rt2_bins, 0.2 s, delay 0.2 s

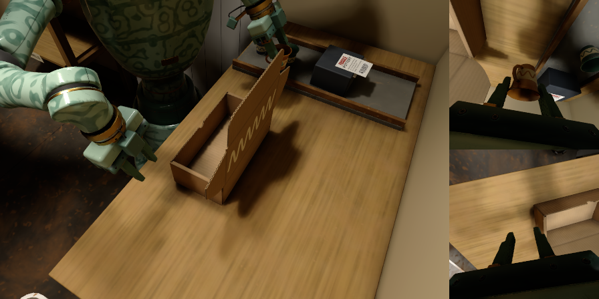R 612 -206 148, 10 27 -96, -59 79 16, 37. L 441 232 154, 45 33 -83, -59 81 0, 51. Base. Camera 989 -213 669, -53 26 -81, 45 90 0

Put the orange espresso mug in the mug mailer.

0 128 128 128 128 128 128 170 144 103 128 128 128 128 159 128 128 128
